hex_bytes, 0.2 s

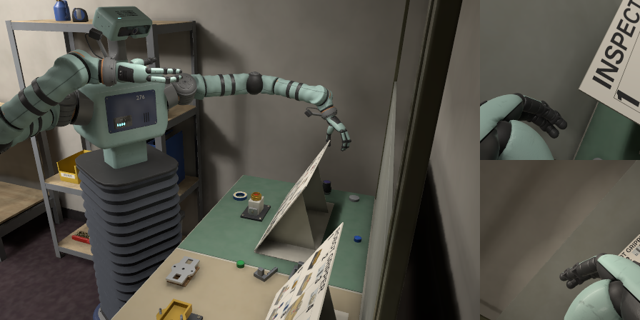R -181 143 942, 69 -5 72, 71 22 -67, 81, tips 13 -10 103, 18 89 104, 3 90 105. L 376 512 1391, 1 100 -3, -68 3 73, 53, tips 13 -7 105, 20 -72 105, 5 -72 105. Base. Camera 1589, 0 38 92, 100 0 0

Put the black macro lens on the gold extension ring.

80080080080080080000080080080080080080080080080078188EA577C580471E581800800800800800800800800800800800800
